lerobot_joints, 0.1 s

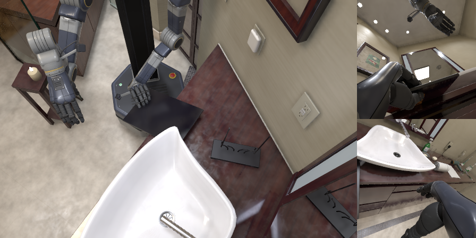R joints 29 56 -16 106 32 -115 9, 512 -254 1021, 7 9 -99, 99 7 8, 96, tips 15 -12 123, 21 106 124, 4 106 125, -13 107 122, -28 104 102. L joints -67 15 11 40 -142 -99 124, 430 -48 804, 97 21 13, 11 12 -99, 2, tips 16 -36 124, 24 -52 126, 4 -53 125, -12 -55 121, -28 -53 110. Torso joints 497. Camera 1040 -12 1873, -43 9 -90, 20 98 0
{"right_j1.pos": 28.6, "right_j2.pos": 56.3, "right_j3.pos": -15.9, "right_j4.pos": 105.6, "right_j5.pos": 32.4, "right_j6.pos": -115.3, "right_j7.pos": 8.7, "right_grip.pos": 100, "right_thumb_x.pos": 14.9, "right_thumb_y.pos": -12.1, "right_thumb_z.pos": 123.1, "right_index_x.pos": 21.1, "right_index_y.pos": 105.7, "right_index_z.pos": 124.2, "right_middle_x.pos": 3.9, "right_middle_y.pos": 106.3, "right_middle_z.pos": 125.3, "right_ring_x.pos": -12.5, "right_ring_y.pos": 106.7, "right_ring_z.pos": 121.6, "right_little_x.pos": -28.2, "right_little_y.pos": 104.4, "right_little_z.pos": 102.2, "left_j1.pos": -66.6, "left_j2.pos": 14.8, "left_j3.pos": 11.2, "left_j4.pos": 40.4, "left_j5.pos": -142.4, "left_j6.pos": -99.0, "left_j7.pos": 123.6, "left_grip.pos": 2, "left_thumb_x.pos": 15.7, "left_thumb_y.pos": -36.0, "left_thumb_z.pos": 124.3, "left_index_x.pos": 24.0, "left_index_y.pos": -51.6, "left_index_z.pos": 126.1, "left_middle_x.pos": 4.1, "left_middle_y.pos": -53.5, "left_middle_z.pos": 124.9, "left_ring_x.pos": -11.9, "left_ring_y.pos": -54.5, "left_ring_z.pos": 121.2, "left_little_x.pos": -27.8, "left_little_y.pos": -52.8, "left_little_z.pos": 110.2, "t1.pos": 497.1}

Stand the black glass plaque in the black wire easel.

{"right_j1.pos": 28.5, "right_j2.pos": 56.4, "right_j3.pos": -16.0, "right_j4.pos": 105.6, "right_j5.pos": 32.4, "right_j6.pos": -115.4, "right_j7.pos": 8.8, "right_grip.pos": 100, "right_thumb_x.pos": 14.9, "right_thumb_y.pos": -12.0, "right_thumb_z.pos": 123.1, "right_index_x.pos": 21.1, "right_index_y.pos": 105.6, "right_index_z.pos": 124.3, "right_middle_x.pos": 3.9, "right_middle_y.pos": 106.3, "right_middle_z.pos": 125.3, "right_ring_x.pos": -12.6, "right_ring_y.pos": 106.7, "right_ring_z.pos": 121.6, "right_little_x.pos": -28.2, "right_little_y.pos": 104.3, "right_little_z.pos": 102.2, "left_j1.pos": -70.3, "left_j2.pos": 12.0, "left_j3.pos": 11.1, "left_j4.pos": 51.2, "left_j5.pos": -135.5, "left_j6.pos": -94.1, "left_j7.pos": 120.0, "left_grip.pos": 0, "left_thumb_x.pos": 18.4, "left_thumb_y.pos": -65.4, "left_thumb_z.pos": 111.3, "left_index_x.pos": 19.0, "left_index_y.pos": -34.8, "left_index_z.pos": 118.7, "left_middle_x.pos": 4.0, "left_middle_y.pos": -47.3, "left_middle_z.pos": 122.2, "left_ring_x.pos": -12.2, "left_ring_y.pos": -51.7, "left_ring_z.pos": 120.3, "left_little_x.pos": -27.0, "left_little_y.pos": -49.7, "left_little_z.pos": 109.1, "t1.pos": 497.2}
